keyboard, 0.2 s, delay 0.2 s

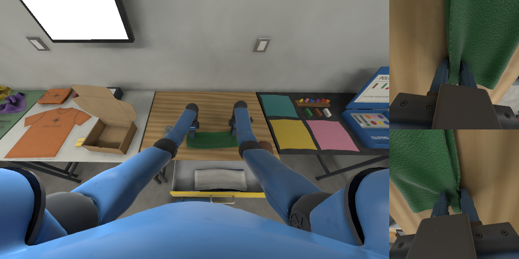R 275 785 501, 0 98 -20, 0 20 98, 25. L -16 785 482, -1 98 -19, 0 -19 -98, 24. Base. Head 0 56. Camera 1601, 0 83 56, 100 0 0

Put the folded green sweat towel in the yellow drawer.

R> r1 s3 x10 L> r1 s4 x10
